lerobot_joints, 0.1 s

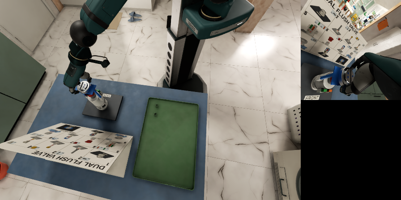R joints 82 45 75 21 -21, 165 -704 1084, -20 -11 -97, 42 -91 1, 35, tips 14 11 125, 15 78 126, 7 44 72. Torso joints 733. Base. Camera 562 -524 1582, -39 10 -91, 41 91 -7
{"j1.pos": 81.7, "j2.pos": 44.5, "j3.pos": 75.1, "j4.pos": 20.8, "j5.pos": -21.2, "grip.pos": 36, "thumb_x.pos": 13.8, "thumb_y.pos": 10.8, "thumb_z.pos": 124.7, "index_x.pos": 15.3, "index_y.pos": 77.8, "index_z.pos": 125.8, "middle_x.pos": 6.6, "middle_y.pos": 43.6, "middle_z.pos": 71.8, "t1.pos": 732.8, "forward.pos": 0.0, "left.pos": 0.0, "turn_left.pos": 0.0}

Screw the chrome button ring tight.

{"j1.pos": 83.1, "j2.pos": 44.8, "j3.pos": 74.4, "j4.pos": 22.9, "j5.pos": 4.2, "grip.pos": 21, "thumb_x.pos": 16.2, "thumb_y.pos": 15.4, "thumb_z.pos": 123.8, "index_x.pos": 15.6, "index_y.pos": 73.1, "index_z.pos": 124.8, "middle_x.pos": 6.6, "middle_y.pos": 43.6, "middle_z.pos": 68.8, "t1.pos": 732.9, "forward.pos": 0.0, "left.pos": 0.0, "turn_left.pos": 0.0}
